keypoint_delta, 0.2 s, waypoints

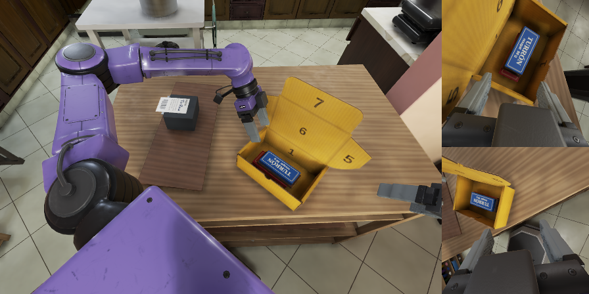R 373 405 143, -20 85 48, 90 35 -25, 78. L 120 485 389, 39 85 -37, -44 -18 -88, 78. Base. Head 40 56. Camera 1451, 0 83 56, 100 0 0

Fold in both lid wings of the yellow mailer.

R565572545449446496442473557 L411498578557454483511493488 B500500500
